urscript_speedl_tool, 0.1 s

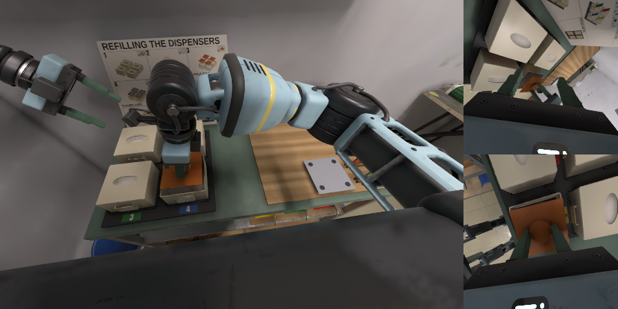R -130 343 208, -20 98 -3, -11 0 99, 42. L -317 259 318, 64 76 9, 63 -58 52, 70. Base. Head -8 55. Camera 1301, 0 82 57, 100 0 0

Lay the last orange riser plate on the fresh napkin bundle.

speedl(in_tool([0.004, -0.002, 0.049, 0.01, 0.01, -0.06]), a=5) # right
rq_move(186) # right
speedl(in_tool([0.000, 0.000, 0.000, 0.00, 0.00, 0.00]), a=5) # left
rq_move(92) # left
set_base([0.000, 0.000, 0.00])
set_head([0.00, 0.00])
